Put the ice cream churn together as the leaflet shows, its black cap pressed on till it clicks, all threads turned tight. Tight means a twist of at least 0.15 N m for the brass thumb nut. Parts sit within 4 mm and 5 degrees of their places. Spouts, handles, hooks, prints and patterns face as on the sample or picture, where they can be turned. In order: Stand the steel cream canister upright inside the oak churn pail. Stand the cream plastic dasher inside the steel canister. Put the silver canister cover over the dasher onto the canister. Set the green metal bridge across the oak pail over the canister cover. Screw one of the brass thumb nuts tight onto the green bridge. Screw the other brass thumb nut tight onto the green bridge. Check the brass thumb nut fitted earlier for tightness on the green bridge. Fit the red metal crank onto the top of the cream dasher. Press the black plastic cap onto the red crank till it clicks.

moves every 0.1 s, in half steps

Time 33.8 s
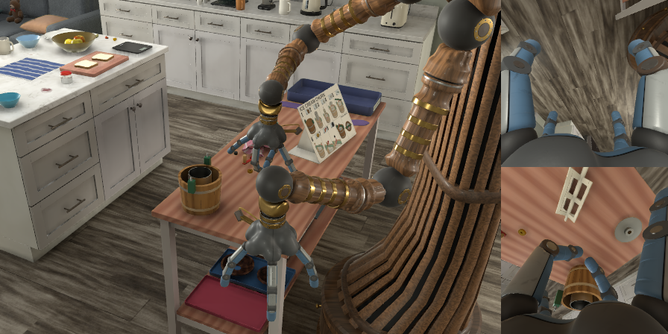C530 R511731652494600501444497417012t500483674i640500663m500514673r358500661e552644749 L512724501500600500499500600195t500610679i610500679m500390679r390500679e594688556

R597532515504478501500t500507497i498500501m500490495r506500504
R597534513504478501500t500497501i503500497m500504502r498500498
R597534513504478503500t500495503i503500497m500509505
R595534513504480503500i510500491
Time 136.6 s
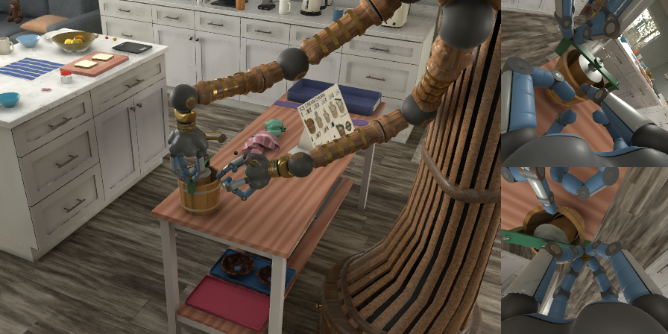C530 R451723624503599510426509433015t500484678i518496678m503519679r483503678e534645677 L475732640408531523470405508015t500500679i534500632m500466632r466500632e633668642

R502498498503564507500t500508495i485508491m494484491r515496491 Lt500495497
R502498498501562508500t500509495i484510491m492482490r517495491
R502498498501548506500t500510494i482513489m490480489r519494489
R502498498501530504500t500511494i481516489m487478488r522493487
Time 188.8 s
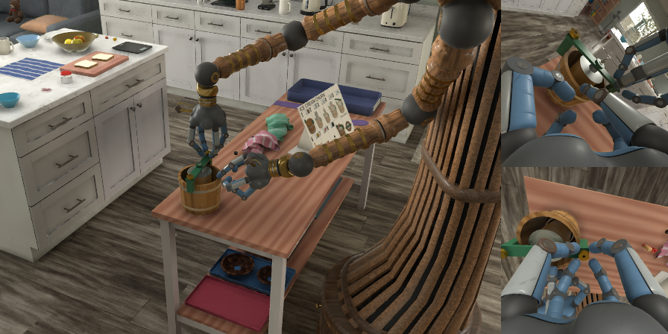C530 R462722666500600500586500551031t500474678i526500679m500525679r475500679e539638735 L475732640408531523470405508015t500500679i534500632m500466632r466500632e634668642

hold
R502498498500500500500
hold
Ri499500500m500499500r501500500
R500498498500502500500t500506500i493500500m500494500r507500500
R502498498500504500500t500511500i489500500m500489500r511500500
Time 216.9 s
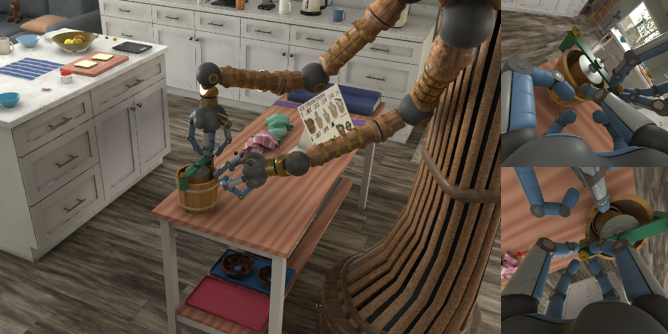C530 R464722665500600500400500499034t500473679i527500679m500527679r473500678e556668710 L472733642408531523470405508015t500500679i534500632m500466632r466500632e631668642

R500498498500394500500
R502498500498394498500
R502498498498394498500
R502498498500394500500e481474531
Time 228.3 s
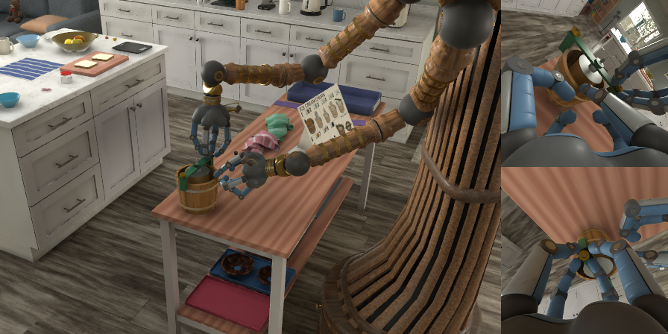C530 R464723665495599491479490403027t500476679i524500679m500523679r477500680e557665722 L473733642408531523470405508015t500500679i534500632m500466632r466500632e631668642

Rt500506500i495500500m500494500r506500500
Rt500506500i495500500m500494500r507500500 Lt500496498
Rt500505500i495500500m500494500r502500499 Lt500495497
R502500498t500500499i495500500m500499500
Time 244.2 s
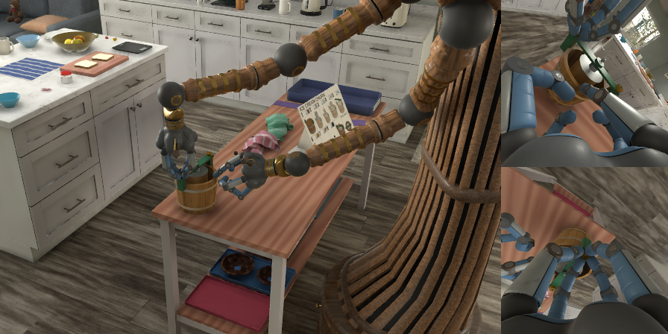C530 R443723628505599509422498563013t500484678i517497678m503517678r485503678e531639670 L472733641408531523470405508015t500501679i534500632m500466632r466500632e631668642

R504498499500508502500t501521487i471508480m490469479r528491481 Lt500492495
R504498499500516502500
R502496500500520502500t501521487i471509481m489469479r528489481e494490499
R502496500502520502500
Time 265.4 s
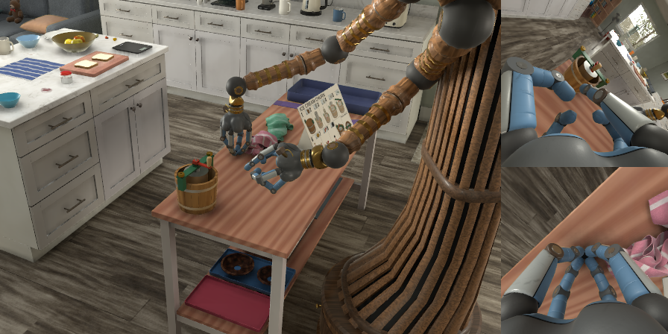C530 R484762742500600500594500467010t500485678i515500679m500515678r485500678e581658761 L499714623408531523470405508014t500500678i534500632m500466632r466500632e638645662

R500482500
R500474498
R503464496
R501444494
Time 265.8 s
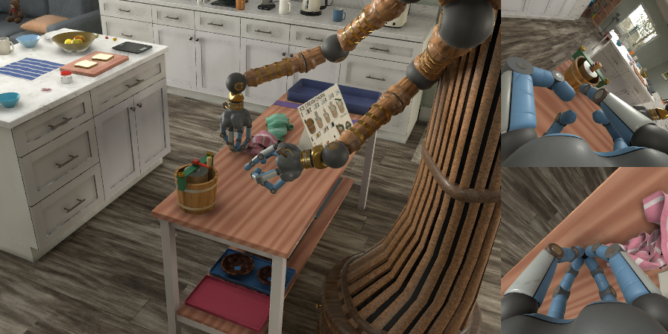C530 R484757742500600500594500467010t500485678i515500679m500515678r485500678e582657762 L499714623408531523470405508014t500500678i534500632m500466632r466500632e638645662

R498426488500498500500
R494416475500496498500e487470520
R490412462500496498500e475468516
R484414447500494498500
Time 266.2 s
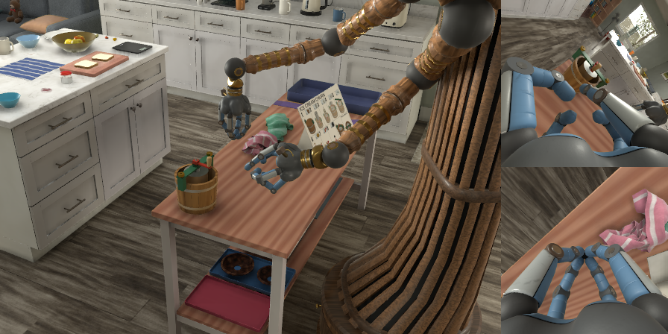C530 R483739737500600501595501469010t500485678i515500679m500515678r485500678e581651767 L499714623408531523470405508014t500500678i534500632m500466632r466500632e638645662

R480424432498490498500
R476434421498486500500
R474444417500486500500
R473452415500484500500 L502498498
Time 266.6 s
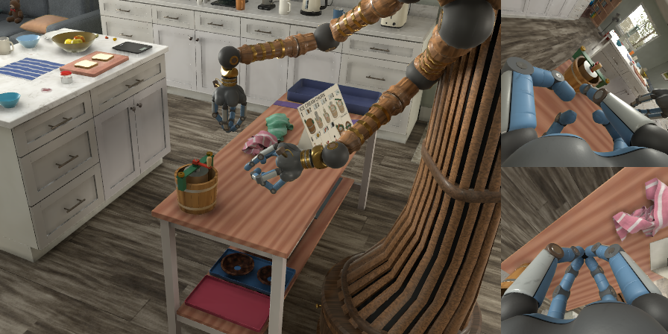C530 R477725721500600500597500478010t500485678i515500679m500515678r485500678e571647765 L499714623408531523470405508014t500500678i534500632m500466632r466500632e638645662

R474458409500482500500
R472466407500482500500
R470472406498480500500
R470476404498480500500m500490495
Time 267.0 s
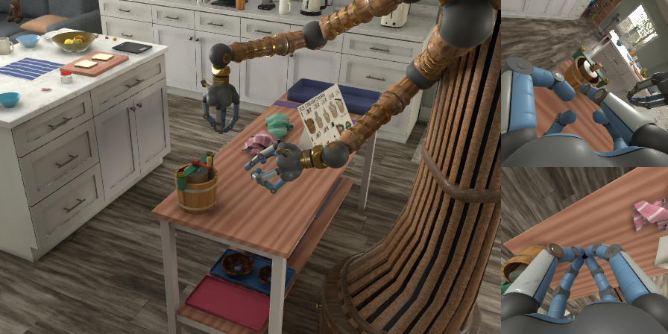C530 R471717701500600500600500492010t500485678i515500679m500515678r485500678e558643757 L499714623408531523470405508014t500500678i534500632m500466632r466500632e638645662

R473480403500480500500
R471482402500478500500
R471486402500478502500e440476442
R471490402500480502500
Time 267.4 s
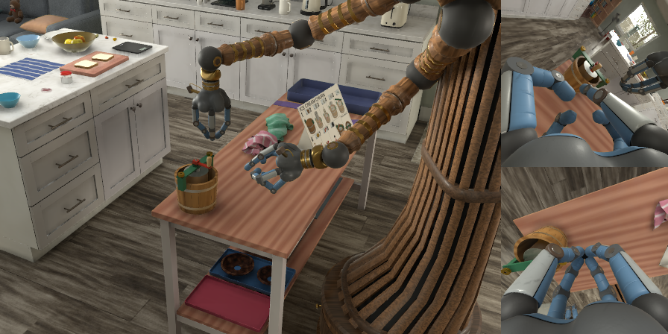C530 R464714679501600500600499508010t500486678i515500679m500516678r485500678e544639744 L499714623408531523470405508014t500500678i534500632m500466632r466500632e638645662

R470492404498482502500
R471494402498484502500
R472496405500484502500
R475498415500486502500
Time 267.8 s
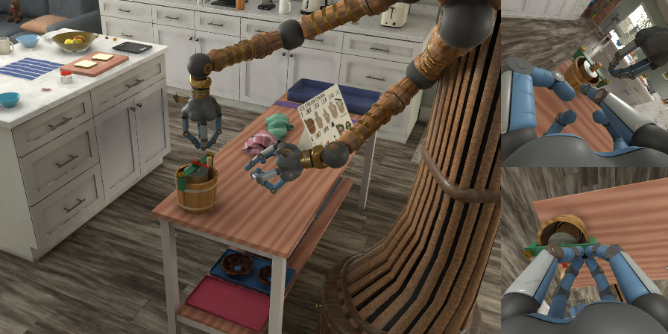C530 R457713658501600500598499521010t500486678i515500679m500516678r485500678e534635728 L499714623408531523470405508014t500500678i534500632m500466632r466500632e638645662

R478500430500490502500
R486500449500494502500
R493500469500496502500
R498498488
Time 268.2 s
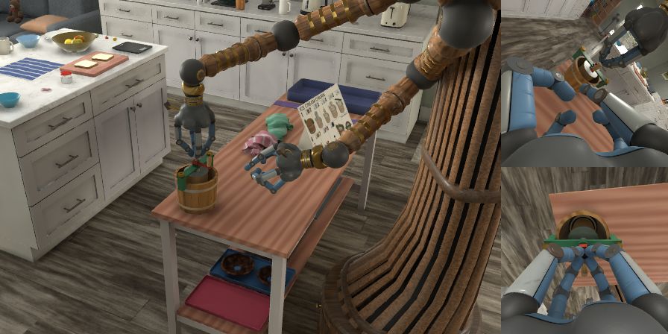C530 R453714647501600500596499527010t500486678i515500679m500516678r485500678e529633717 L499714623408531523470405508014t500500678i534500632m500466632r466500632e638645662

R501498496
hold
hold
hold
R502502498
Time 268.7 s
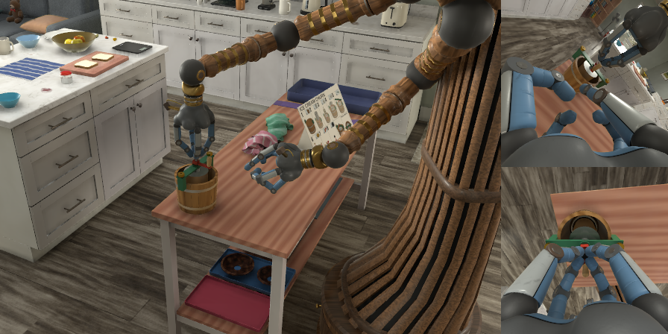C530 R453714647500600500596500527010t500486678i515500679m500516678r485500678e529633717 L499714623408531523470405508014t500500678i534500632m500466632r466500632e638645662

R500506498
R500506498
R502506498
R502506498
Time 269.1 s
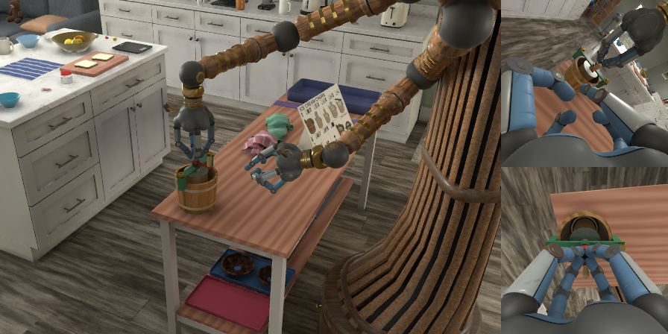C530 R453715647500600500596500527010t500486678i515500679m500516678r485500678e529634716 L499714623408531523470405508014t500500678i534500632m500466632r466500632e638645662

R502506498
R502506498
R502506500t500506497i488499494m500489494
hold
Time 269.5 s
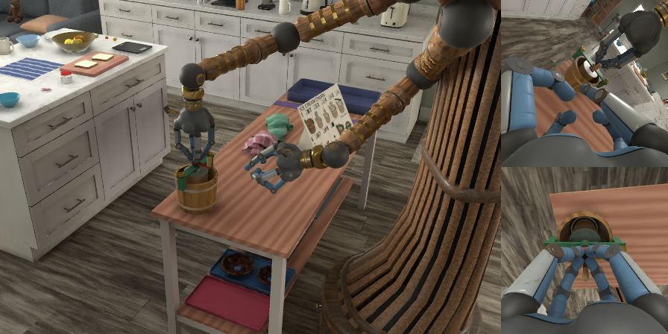C530 R453717647500600500596500527010t500485678i515500679m500516678r485500678e529634716 L499714623408531523470405508014t500500678i534500632m500466632r466500632e638645662

R502498498
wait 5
Rt500508496i486500492m500487493r513501493
R502502498t500514491i478500485m500479486r522501486
R502506498t500518489i472500481m500473483r527501482
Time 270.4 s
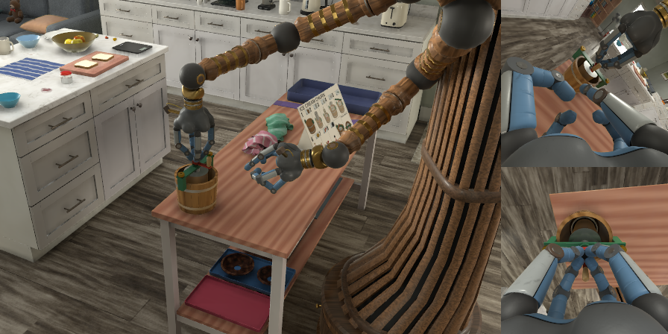C530 R453717647500600500596500527010t500486678i515500678m500515678r485500678e529634716 L499714623408531523470405508014t500500678i534500632m500466632r466500632e638645662

R502510498m500474482
R502514498t500517489
R502516498
R502520498r527501482
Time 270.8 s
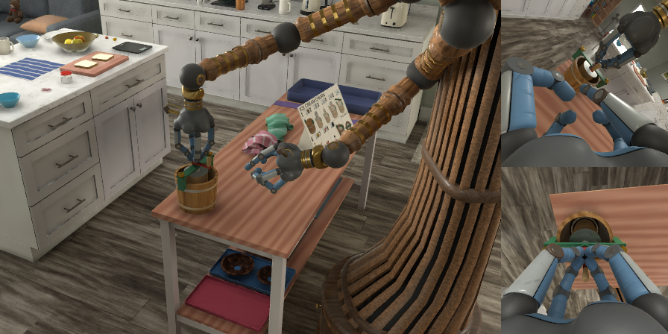C530 R453717647500600500596500527009t500486678i514500678m499515677r485500678e529634716 L499714623408531523470405508014t500500678i534500632m500466632r466500632e638645662

R502522498500500500500
R504524499
R504528499
R504532499
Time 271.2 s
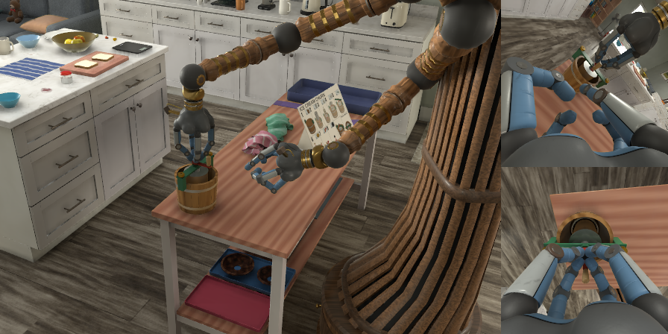C530 R452718647499600500596501527009t500487677i514501678m499515677r486500678e529635715 L499714623408531523470405508014t500500678i534500632m500466632r466500632e638645662

hold
R500500498500500500500
hold
hold
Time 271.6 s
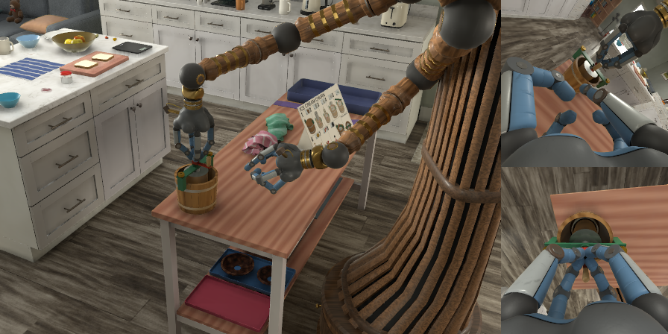C530 R452717647500600500596500527007t500489676i513501677m499515677r486501677e529635716 L499714623408531523470405508014t500500678i534500632m500466632r466500632e638645662

Rt500512493i479499486m501478486r522499486
Rt500508496i484499491m501483491r516499491
Rt500504498i490499495m500489495r510499495
R502508498t500501500i495499498m500495498r505500498
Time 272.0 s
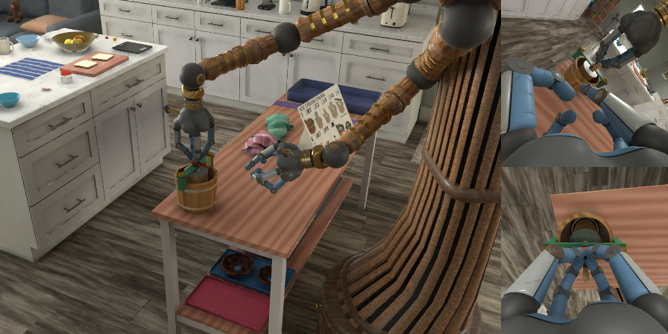C530 R452717647500600500596501527007t500488677i514501678m500516678r486501678e529634716 L499714623408531523470405508014t500500678i534500632m500466632r466500632e638645662

R504506499i497500499m500497499r503500499
R506502499t500500499i499500499m500499499r501500499
Rt500499499i500500499m500500499r500500499
R504504499t500498500i501500499m500501499r499500499
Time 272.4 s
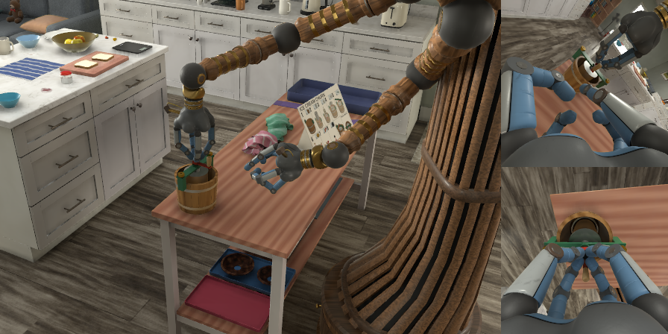C530 R453717647499600500596501527010t500487676i516501678m500517678r484501678e530635717 L499714623408531523470405508014t500500678i534500632m500466632r466500632e638645662

Rt500498500i501500499m500502499r498500499
Rt500495500i504500499m500504499r496500499 L502500498
R503490496t500486501i512500500m500512500r488500500
R503476496t500477502i519499501m500517501r483500501
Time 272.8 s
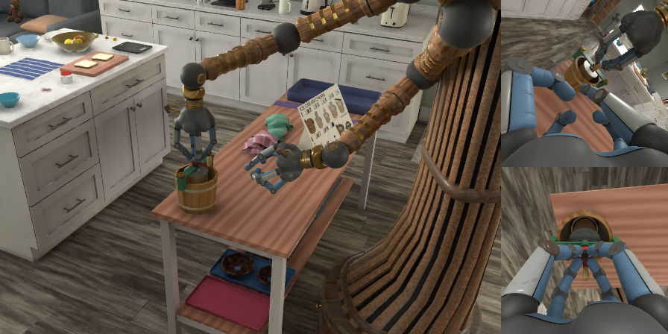C530 R453716647499600500596501527026t500478677i522501677m500524677r478501677e530635717 L499714623408531523470405508014t500500678i534500632m500466632r466500632e638645662

R502456498t500478502i520499502m500519502r480499502
R504440499500500498500t500482501i519499501m500519501r481499501
R502430498m500512501
R500428498
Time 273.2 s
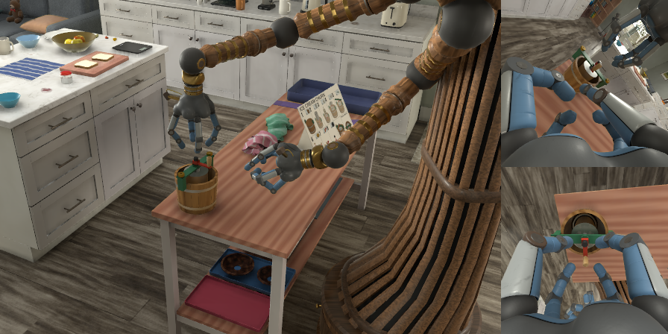C530 R453703647500600500596500527067t500456678i543500678m500543679r457500678e528631719 L499714623408531523470405508014t500500678i534500632m500466632r466500632e638645662

R500430498
R502434498e487468506
R502446498e489472504
R502464498e494482501
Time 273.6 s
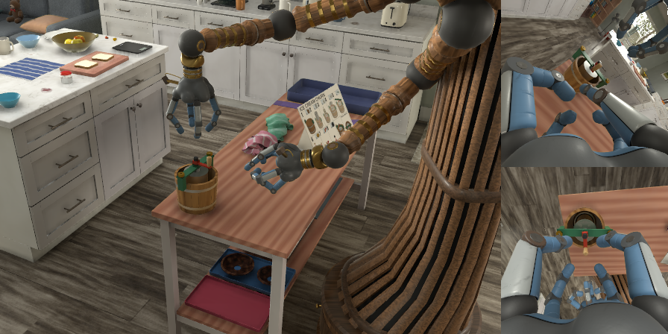C530 R453690647500600499596500527069t500456678i544500679m500544679r456500678e526625721 L499714623408531523470405508014t500500678i534500632m500466632r466500632e638645662

R502482498
hold
hold
R502498498
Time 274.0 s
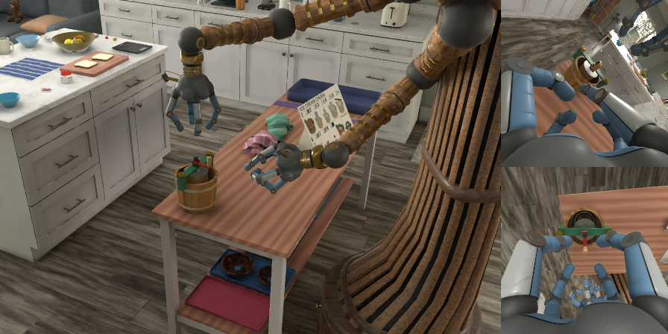C530 R453689647500600500596500527069t500456678i544500679m500544679r456500678e525623721 L499714623408531523470405508014t500500678i534500632m500466632r466500632e638645662

hold
hold
hold
hold
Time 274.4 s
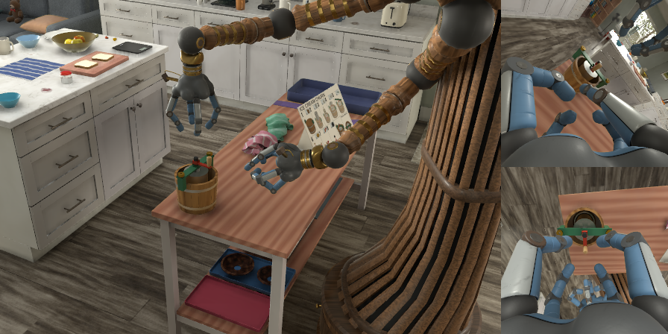C530 R453689647500600500596500527069t500456678i544500679m500544679r456500678e525623721 L499714623408531523470405508014t500500678i534500632m500466632r466500632e638645662

done
